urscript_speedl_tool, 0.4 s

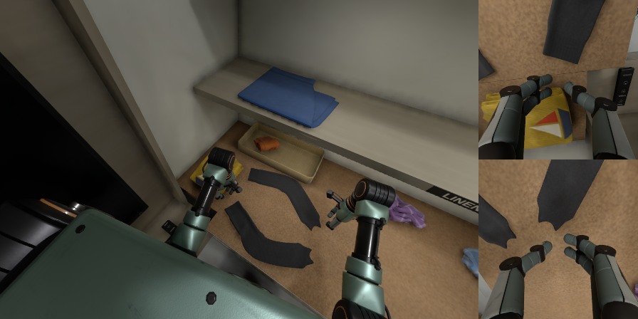R 353 681 238, -8 100 3, 69 3 73, 18, tips 0 -18 146, 12 17 147, -12 17 147. L -53 692 356, 1 100 0, -69 0 -72, 18, tips 0 18 145, 12 -17 146, -12 -17 146. Base. Head 22 52. Camera 1565, 0 79 61, 100 0 0

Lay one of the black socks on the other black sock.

speedl(in_tool([-0.003, 0.002, 0.001, 0.00, 0.01, 0.00]), a=5) # right
rq_move(218) # right
set_thumb([0.000, 0.000, 0.000]) # right
set_index([0.000, 0.000, 0.000]) # right
set_middle([0.000, 0.000, 0.000]) # right
speedl(in_tool([0.003, -0.002, 0.000, 0.00, -0.01, 0.00]), a=5) # left
rq_move(219) # left
set_thumb([0.000, 0.000, 0.000]) # left
set_index([0.000, 0.000, 0.000]) # left
set_middle([0.000, 0.000, 0.000]) # left
set_base([0.001, -0.006, -0.005])
set_head([0.00, 0.00])
